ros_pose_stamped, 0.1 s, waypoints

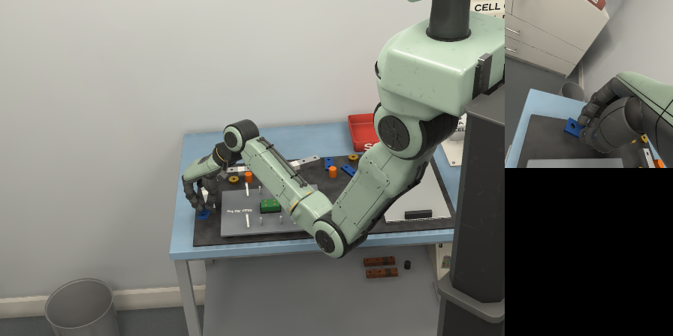R 693 34 74, 0 0 -100, 93 36 0, 3, tips 18 45 148, 31 64 150, 8 70 150, -13 50 69. Base. Camera -502 911 1222, 61 -54 -58, -70 -71 -8
pose: {position: {x: 0.6927, y: 0.0345, z: 0.0744}, orientation: {x: 0.565, y: 0.825, z: 0.001, w: 0.000}}
gripper: {position: 0.0033}
thumb: {thumb_x: 0.0177, thumb_y: 0.0448, thumb_z: 0.1484}
index: {index_x: 0.0308, index_y: 0.0643, index_z: 0.1495}
middle: {middle_x: 0.0081, middle_y: 0.0699, middle_z: 0.1504}
ring: {ring_x: -0.0135, ring_y: 0.0504, ring_z: 0.0690}
base: {forward: 0.0000, left: 0.0000, turn_left: 0.000}

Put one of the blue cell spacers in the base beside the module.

pose: {position: {x: 0.6530, y: 0.0152, z: 0.1133}, orientation: {x: 0.706, y: 0.708, z: 0.007, w: 0.001}}
gripper: {position: 0.0000}
thumb: {thumb_x: 0.0210, thumb_y: 0.0586, thumb_z: 0.1439}
index: {index_x: 0.0297, index_y: 0.0598, index_z: 0.1481}
middle: {middle_x: 0.0082, middle_y: 0.0633, middle_z: 0.1473}
ring: {ring_x: -0.0134, ring_y: 0.0507, ring_z: 0.0682}
base: {forward: 0.0013, left: 0.0000, turn_left: 0.000}
